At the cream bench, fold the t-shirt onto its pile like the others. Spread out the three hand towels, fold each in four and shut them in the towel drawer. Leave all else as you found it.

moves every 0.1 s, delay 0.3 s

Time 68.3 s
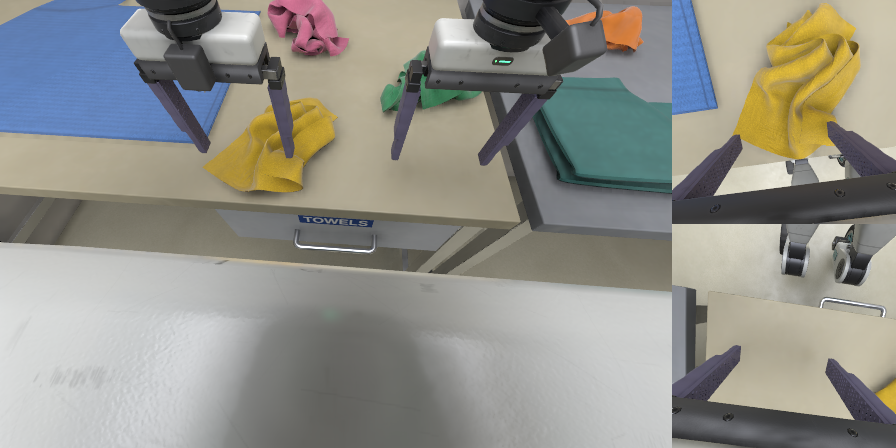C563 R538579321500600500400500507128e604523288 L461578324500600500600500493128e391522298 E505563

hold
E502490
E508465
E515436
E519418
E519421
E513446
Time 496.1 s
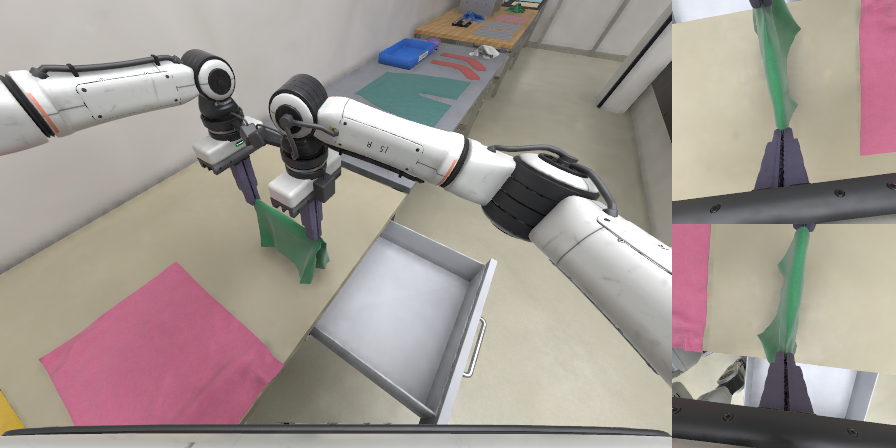C550 R485605331500600500557500582002e554551305 L448605357500600500443500418002e402530297 E500550

hold
hold
hold
hold
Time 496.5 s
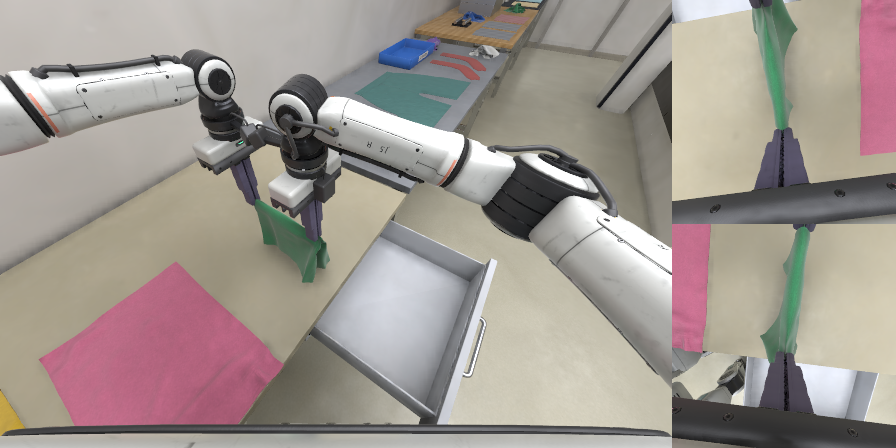C550 R485605331500600500557500582002e554552305 L448605357500600500443500418002e402530297 E500550

hold
hold
hold
hold
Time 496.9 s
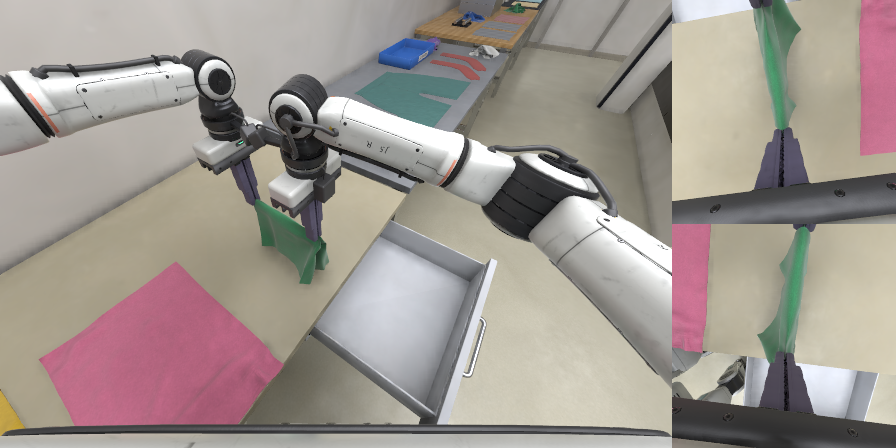C550 R485605331500600500557500582002e554552305 L448605357500600500443500418002e402530297 E500550

hold
hold
hold
R517499496501500499500e520493501 L517499496501500500500
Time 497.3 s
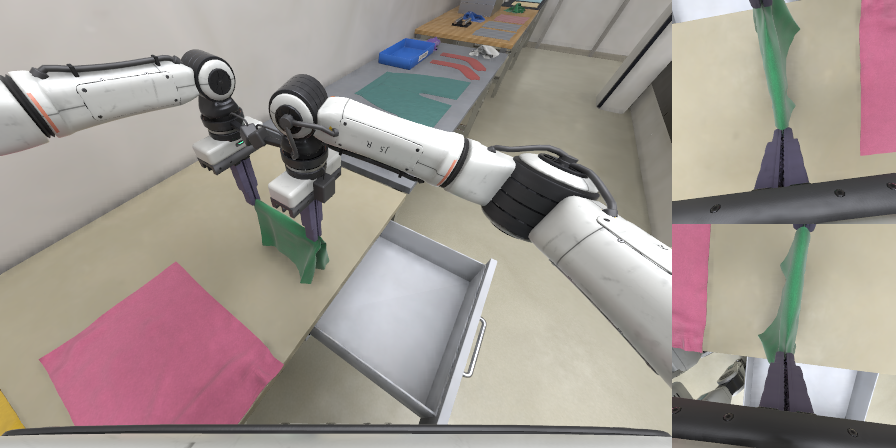C550 R485605331500600500557500582002e554552305 L448605357500600500443500418002e402530297 E500550

R535499492e537491501 L535499492502500499500
R541498491501500499500 L542498490
R540499491501500499500 L539498491501499499500e517496507
R538499491501500498500e537492494 L536499491502499498500e516496506
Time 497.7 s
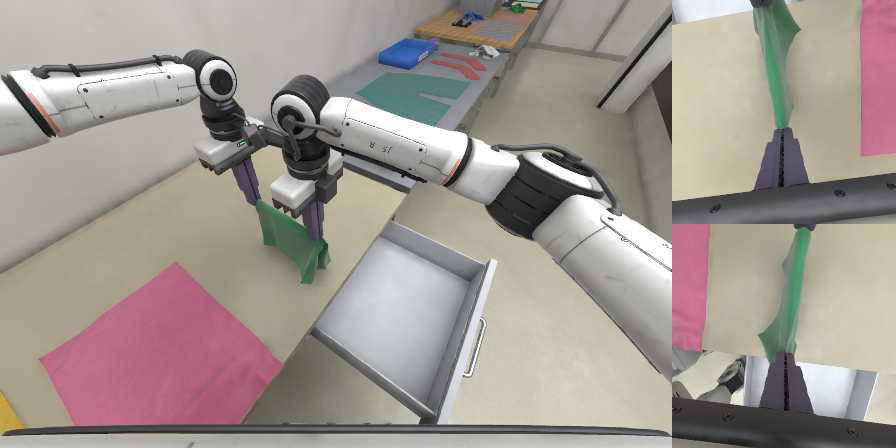C550 R493605329501600502557498582002e563549305 L455605355501600501443502418002e405530299 E500550

R537499491501499498500e536488493 L537499491502500498500e516498506
R536499492501499498500e533493491 L537499492502500498500e518499506
R535500493 L535499492e518499505
R534500493501500499500 L533499493502500499500e519499505
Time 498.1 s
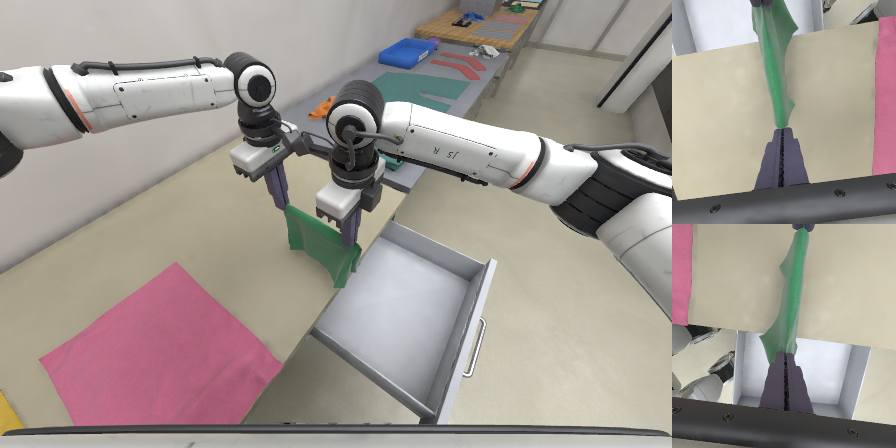C550 R508604326502600504557495582002e580547302 L470605352502600504444504418002e412529301 E500550

R534500493502500498500 L533500493502500498500e520500505
R533500493 L533500493502500498500e519500504
R532499494501500498500 L532500494502499498500e521501504
R531499495 L531500494e521500503
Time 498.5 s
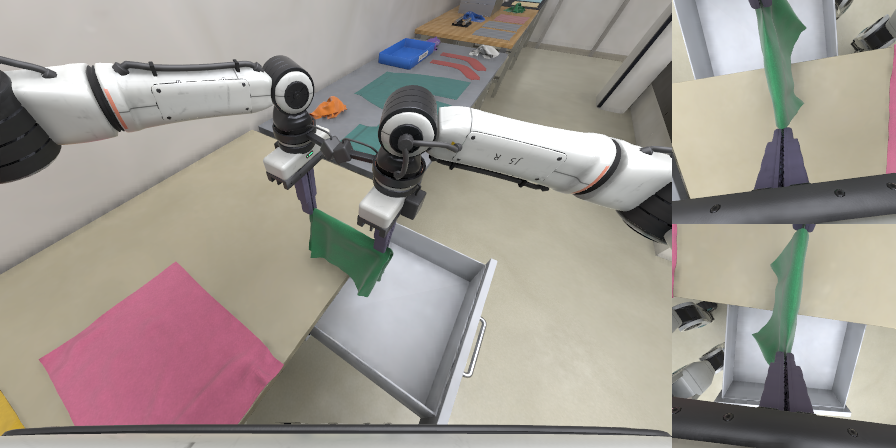C550 R523604323504600506556493582002e594546296 L485604348504600506444507418002e421528304 E500550

R530500495502500499500 L530500494502500499500
R529500495502499498500 L529499495502500498500
R529500495 L528500495502500498500
R528500495501500498500 L527500495502500498500
